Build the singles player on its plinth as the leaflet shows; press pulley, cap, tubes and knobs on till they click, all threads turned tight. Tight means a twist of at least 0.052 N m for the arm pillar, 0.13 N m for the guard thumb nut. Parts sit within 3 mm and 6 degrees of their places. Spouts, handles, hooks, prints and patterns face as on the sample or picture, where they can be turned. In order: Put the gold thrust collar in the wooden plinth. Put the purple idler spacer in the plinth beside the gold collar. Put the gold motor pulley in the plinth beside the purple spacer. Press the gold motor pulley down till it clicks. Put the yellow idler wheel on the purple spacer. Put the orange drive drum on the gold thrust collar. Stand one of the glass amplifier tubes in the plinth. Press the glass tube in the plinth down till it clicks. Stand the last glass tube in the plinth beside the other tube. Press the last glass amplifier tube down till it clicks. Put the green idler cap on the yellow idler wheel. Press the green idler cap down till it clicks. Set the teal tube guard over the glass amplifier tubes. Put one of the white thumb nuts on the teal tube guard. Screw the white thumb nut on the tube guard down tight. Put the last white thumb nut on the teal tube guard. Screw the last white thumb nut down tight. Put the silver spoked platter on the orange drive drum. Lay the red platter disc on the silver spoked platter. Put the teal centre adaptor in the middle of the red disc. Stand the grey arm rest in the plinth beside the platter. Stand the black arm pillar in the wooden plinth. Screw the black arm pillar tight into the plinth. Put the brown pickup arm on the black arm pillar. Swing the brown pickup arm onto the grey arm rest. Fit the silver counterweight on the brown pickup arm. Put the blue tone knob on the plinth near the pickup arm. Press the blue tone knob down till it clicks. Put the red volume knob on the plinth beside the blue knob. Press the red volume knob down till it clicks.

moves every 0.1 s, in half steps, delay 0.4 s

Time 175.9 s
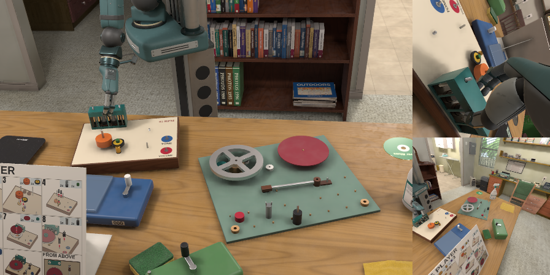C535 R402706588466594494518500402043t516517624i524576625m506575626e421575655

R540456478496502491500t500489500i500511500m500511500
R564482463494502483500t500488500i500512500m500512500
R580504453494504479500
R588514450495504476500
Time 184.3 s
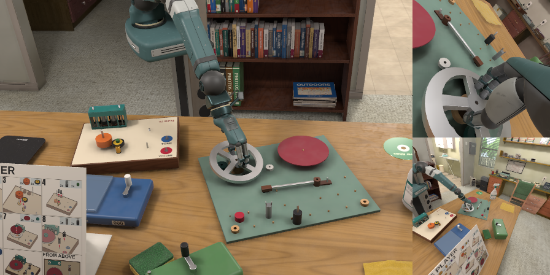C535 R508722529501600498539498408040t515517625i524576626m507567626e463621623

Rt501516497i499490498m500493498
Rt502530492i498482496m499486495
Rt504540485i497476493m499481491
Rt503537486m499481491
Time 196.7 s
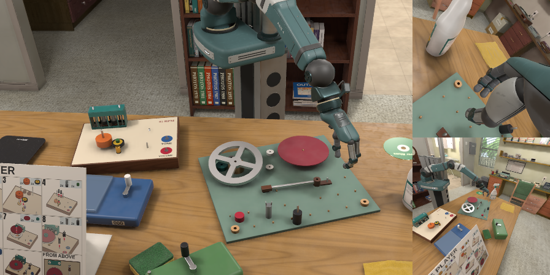C535 R578704501500600500539500408031t515524624i523570625m506570625e531617601

R415530552500510500500
R413530554500510500500
R411530553502512502500
R409530553502512502500
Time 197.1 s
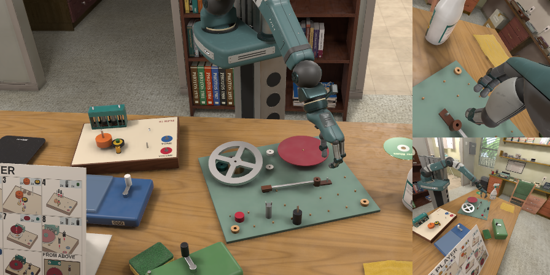C535 R567707506500600500535500406031t515524624i523570625m506570625e528611603

R414528550500512500500
R420526547500512500500
R438522535502510502500
R456514523502506502500
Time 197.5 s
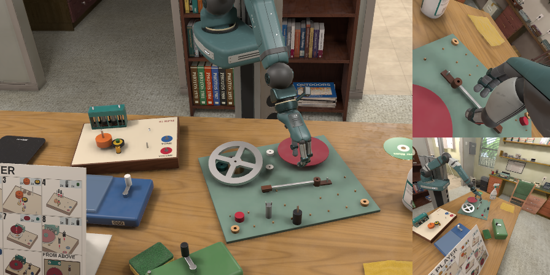C535 R549714518500600500527500404031t515524624i523570625m506570625e521601606

R476506513
R491502504
R498502500500500500500
hold
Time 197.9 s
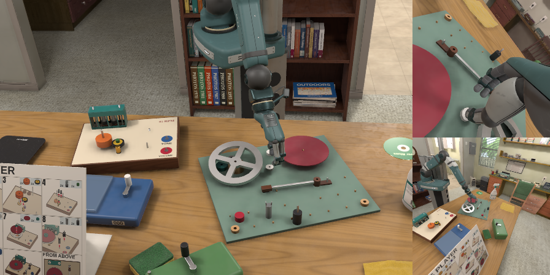C535 R534719527500600500519500402031t515524624i523570625m506570625e514597607

hold
hold
hold
hold
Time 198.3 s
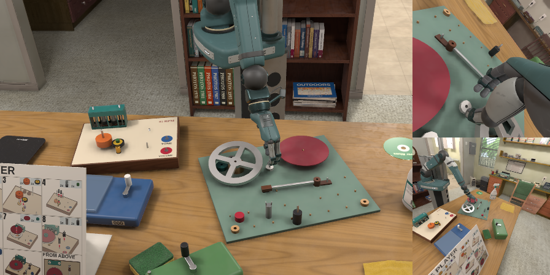C535 R532720528500600500519500402031t515524624i523570625m506570625e513597607

R502500500
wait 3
R498512502
R498526502
R498532500
R498530500
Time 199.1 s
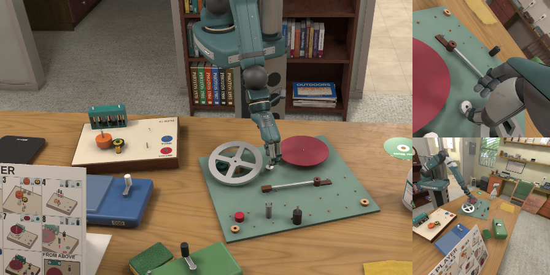C535 R532720528500600500519500402031t515524624i523570625m506570625e513597607

R500524500
R500520500
hold
hold
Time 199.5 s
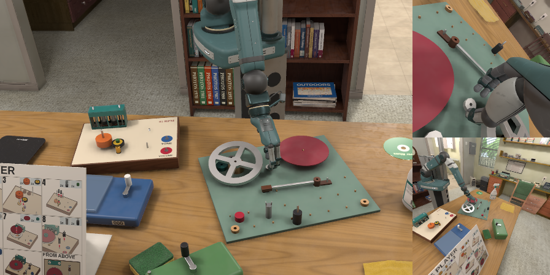C535 R532725528500600500519500402031t515524624i523570625m506570625e513600605

hold
Rt500504500i500496500m500496500
hold
Rt500504500i500496500m500496500
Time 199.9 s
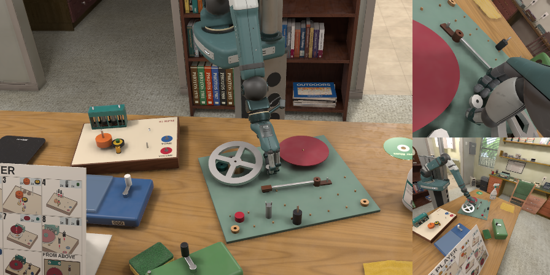C535 R532729528500600500519500402031t515524624i523570625m506570625e514603603

Rt500504500i500495500m500496500
Rm500496500
Rt500503500i500495500m500496500
Rt499501500i500495500m500495500
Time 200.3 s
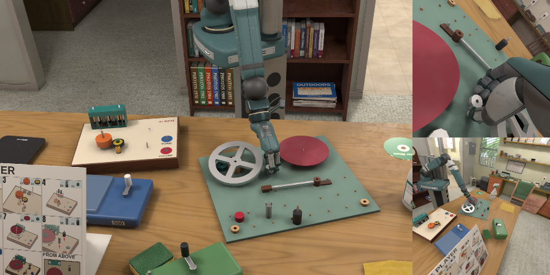C535 R532729528500600500519500402025t516527624i523566625m506567625e514603603

Rt499499500i500495500m500501500
Rt500503499i500500499m500499499
Rt501509498i500499499m500498499
Rt502511498i500499499m500496499
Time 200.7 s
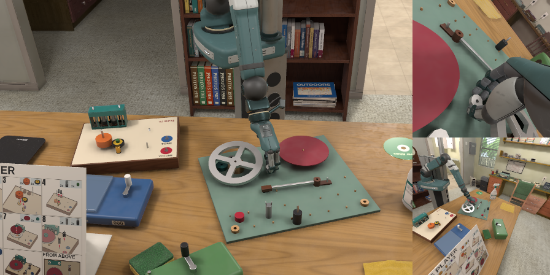C535 R532729528500600500519500402018t516529624i523562626m506563625e514603603

Rt501507498m500497499
Ri499496499m500495498
Rt500506498
hold
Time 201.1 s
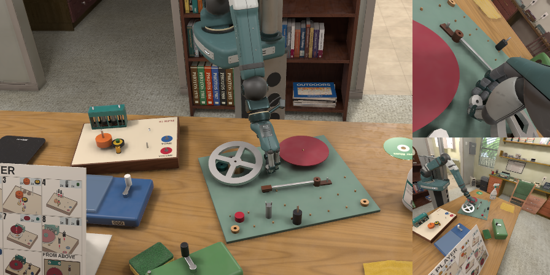C535 R532729528500600500519500402016t515531624i524561625m507563625e514603603

Rt501508499
hold
R500488500t501508498
R500468500
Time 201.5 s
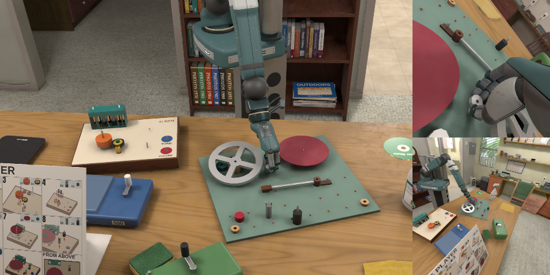C535 R532729528500600500519500402016t516530624i524560625m507562625e514603603

R496448503t501509498
R491436506500502500500
R476438513500504500500
R458444523500508500500
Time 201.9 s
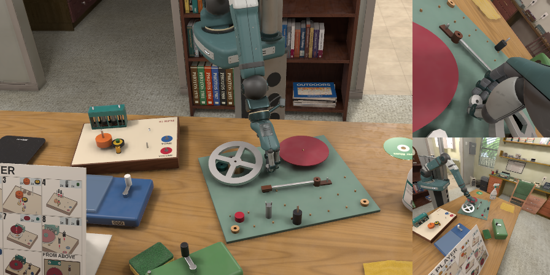C535 R532727528500600500519500402016t516530624i524560625m507562625e514602604

R437456533502512500500t500509497
R418470541502516500500m499495498
R408480547500518500500t500510497i499496498
R404484548500518500500
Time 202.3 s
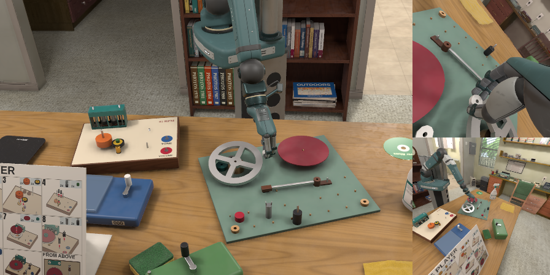C535 R528714530500600500516500401016t516531624i524561625m507562625e512593610

R404484548500520502500
R404484548500520500500
R402482548500522500500
R400482549502522502500
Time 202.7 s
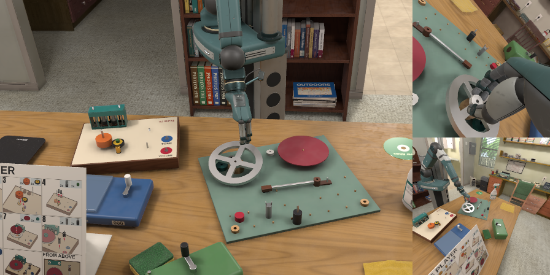C535 R511708539501600500504500400016t516531624i523561625m506562625e504584618

R400484549502522502500
R402484548500524500500
R402482548500524500500
R400482549500526502500
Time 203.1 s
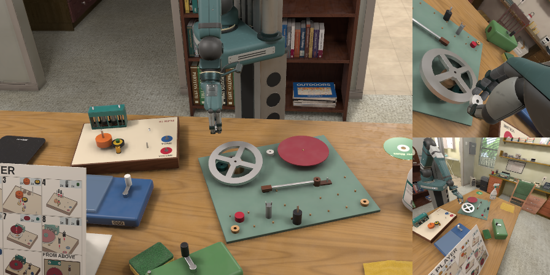C535 R491704549501600499488499401016t516531624i523561625m506562625e496579626

R398484549500526502500
R400484549500526502500
R400482551502526500500
R400482551502526500500
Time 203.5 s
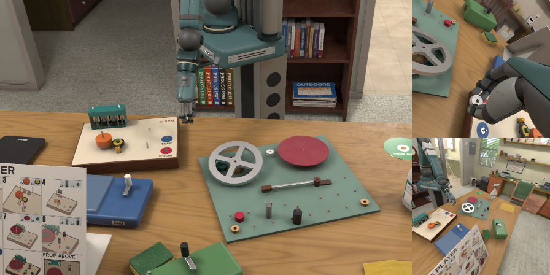C535 R471700560500600500471500404016t516531624i523561625m506562625e490574633

R398482551500526502500
R398484551500526502500
R398484551500526502500
R398482551500526502500
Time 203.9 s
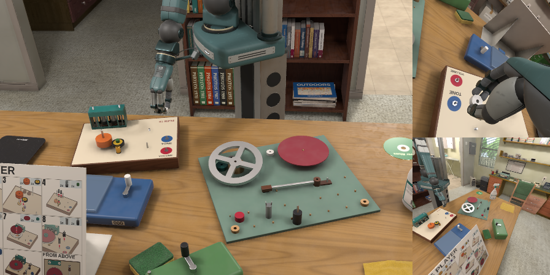C535 R451697570501600500453500412016t516531624i523561625m506562625e484572641

R404490550500524500500
R413502546500522500500
R433518534500516502500
R461532520
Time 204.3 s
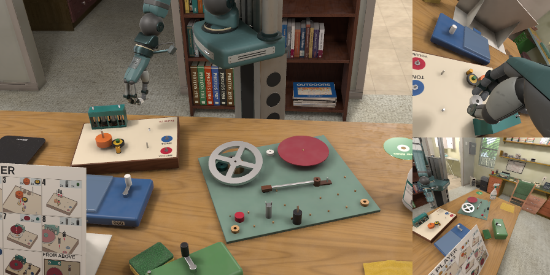C535 R430693580500600500437500423016t516531624i523561625m506562625e479571646

R484530509
hold
R498502502500500500500
hold
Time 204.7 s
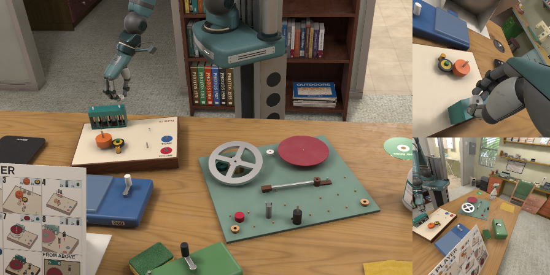C535 R415695588500600499427500432016t516531624i523561625m506562625e473572648

hold
R498502498
R495502497
hold
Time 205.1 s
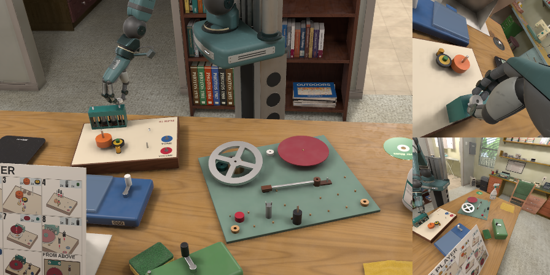C535 R413698589500600500426500432016t516531624i523561625m506562625e470574646

hold
R500504500
R500512500
R500516500
R500516500
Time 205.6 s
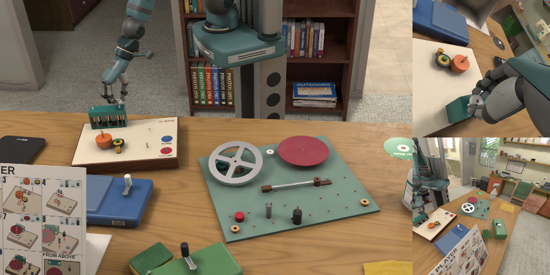C535 R413698588500600500426500432016t516531624i523561625m506562625e470574646

R500510500
hold
hold
Rt500507498i500497500m500496499
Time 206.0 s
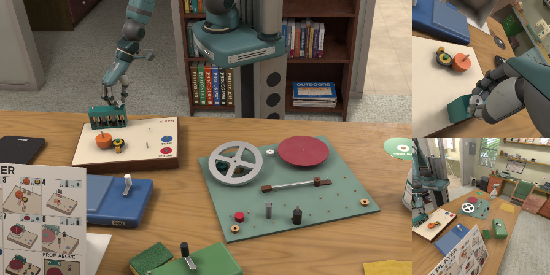C535 R413700588500600500426500432016t516531624i523561625m506562625e468575644

Rt500502500i500499500m500499500
Rt500499500i500501500m500501500
Rt500497500i500503500m500503500
Rt500497500i500504500m500504500
hold
Ri500502500m500502500
Rt500499500i500502500m500501500
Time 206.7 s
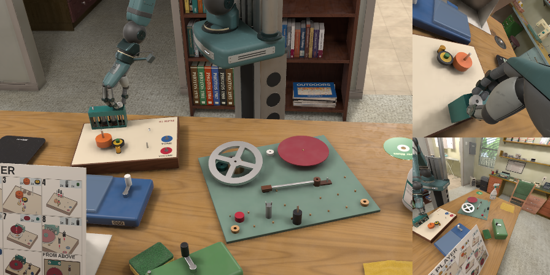C535 R413702588500600500426500432018t516529624i524562625m506563625e468576644

Rt500497500i500505500m500504500
R500500502495500505500
R498500502492500510500
R496498499491500508500t500498500
R493496493495500505500
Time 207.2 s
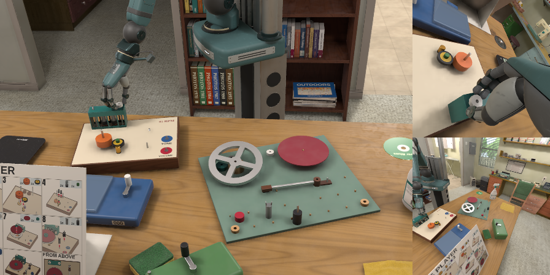C535 R413702588500600500426500432025t516527624i524566625m506567625e468576644

R493498487
R496500482498498500500
R500500480498496500500t500502500
R500502478t500505499
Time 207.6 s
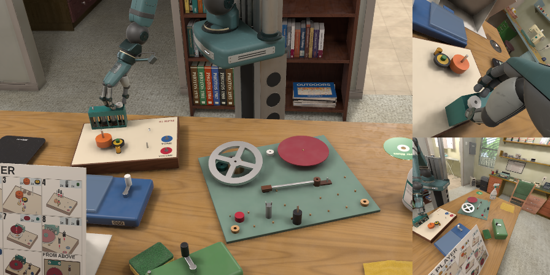C535 R412701588494600495426492433032t515523624i524570625m506571625e467576644

R492502479500498500500t500507499
R486502480t500508499
R481502487t498508499
R478502494500502500500t496508499
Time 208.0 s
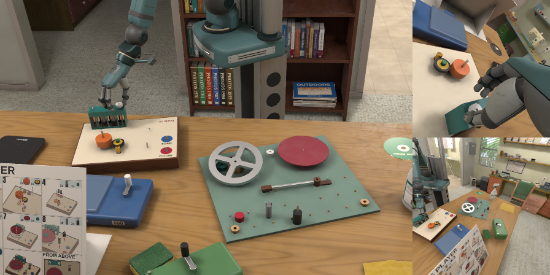C535 R412701584494600494428491432037t516518625i524570625m506571625e467577642

R478504502t494506499
R479502508500504500500t493502500
R485502515500504500500t495498500
R490500520500504500500t496496500
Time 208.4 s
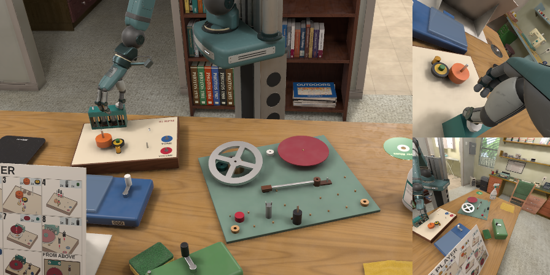C535 R409702581494600494428492432031t520524624i524570625m506571625e466578641

R498500523500504500500t498495501
R504498522t499494501
R512498518t501494501
R517500515t502494501
